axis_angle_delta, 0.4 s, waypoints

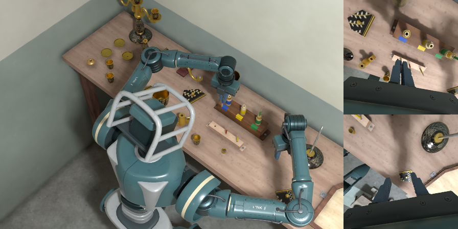R 431 -309 1082, 0 0 -100, 83 -56 1, 49. L 501 45 1053, 0 0 -100, 22 -98 0, 5. Base. Camera -474 -605 2559, 41 41 -81, 68 -73 -2

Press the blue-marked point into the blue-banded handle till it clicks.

right position: 0.0 0.0 0.0
left position: 6.5 1.2 1.5; rotation: 0.37 -0.92 0.14 0.3; gripper: 0.0
base: 0.0 0.0 0.0
